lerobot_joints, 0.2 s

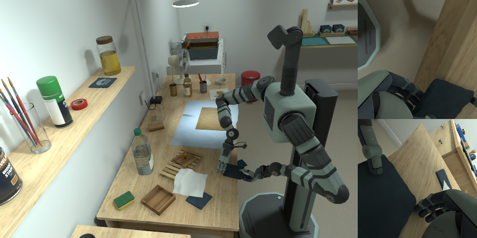R joints 61 31 89 122 45 49 -95, 357 14 793, 16 -7 -98, 45 89 1, 59, tips 12 4 105, 17 75 105, 4 75 105, -11 76 102. L joints 146 145 -50 131 -28 27 -4, 270 54 782, 85 -53 2, -1 2 100, 26, tips 13 -22 104, 18 -59 105, 4 -61 105, -10 -60 102. Torso joints 726. Base. Camera 523 1100 1858, 4 -84 -54, -99 2 -10
{"right_j1.pos": 60.6, "right_j2.pos": 30.8, "right_j3.pos": 88.9, "right_j4.pos": 122.5, "right_j5.pos": 44.7, "right_j6.pos": 48.7, "right_j7.pos": -94.8, "right_grip.pos": 73, "right_thumb_x.pos": 12.3, "right_thumb_y.pos": 4.0, "right_thumb_z.pos": 104.6, "right_index_x.pos": 17.0, "right_index_y.pos": 75.5, "right_index_z.pos": 105.5, "right_middle_x.pos": 3.7, "right_middle_y.pos": 75.3, "right_middle_z.pos": 105.1, "right_ring_x.pos": -10.5, "right_ring_y.pos": 76.0, "right_ring_z.pos": 102.0, "left_j1.pos": 145.7, "left_j2.pos": 145.2, "left_j3.pos": -50.4, "left_j4.pos": 131.2, "left_j5.pos": -28.5, "left_j6.pos": 27.3, "left_j7.pos": -4.3, "left_grip.pos": 32, "left_thumb_x.pos": 12.7, "left_thumb_y.pos": -21.7, "left_thumb_z.pos": 104.0, "left_index_x.pos": 17.6, "left_index_y.pos": -59.5, "left_index_z.pos": 105.2, "left_middle_x.pos": 3.6, "left_middle_y.pos": -61.2, "left_middle_z.pos": 105.0, "left_ring_x.pos": -10.0, "left_ring_y.pos": -59.9, "left_ring_z.pos": 102.4, "t1.pos": 725.7, "forward.pos": 0.0, "left.pos": 0.0, "turn_left.pos": 0.0}

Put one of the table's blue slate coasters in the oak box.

{"right_j1.pos": 60.6, "right_j2.pos": 30.8, "right_j3.pos": 88.8, "right_j4.pos": 122.5, "right_j5.pos": 44.6, "right_j6.pos": 48.7, "right_j7.pos": -95.0, "right_grip.pos": 73, "right_thumb_x.pos": 12.9, "right_thumb_y.pos": 3.7, "right_thumb_z.pos": 104.7, "right_index_x.pos": 17.2, "right_index_y.pos": 75.5, "right_index_z.pos": 105.5, "right_middle_x.pos": 3.8, "right_middle_y.pos": 74.7, "right_middle_z.pos": 105.1, "right_ring_x.pos": -10.6, "right_ring_y.pos": 76.1, "right_ring_z.pos": 102.0, "left_j1.pos": 145.8, "left_j2.pos": 145.1, "left_j3.pos": -50.5, "left_j4.pos": 131.2, "left_j5.pos": -28.5, "left_j6.pos": 27.3, "left_j7.pos": -4.3, "left_grip.pos": 21, "left_thumb_x.pos": 12.7, "left_thumb_y.pos": -19.7, "left_thumb_z.pos": 104.0, "left_index_x.pos": 17.6, "left_index_y.pos": -58.4, "left_index_z.pos": 105.2, "left_middle_x.pos": 3.6, "left_middle_y.pos": -60.2, "left_middle_z.pos": 105.0, "left_ring_x.pos": -10.0, "left_ring_y.pos": -59.3, "left_ring_z.pos": 102.4, "t1.pos": 725.8, "forward.pos": 0.1, "left.pos": 0.1, "turn_left.pos": 0.0}
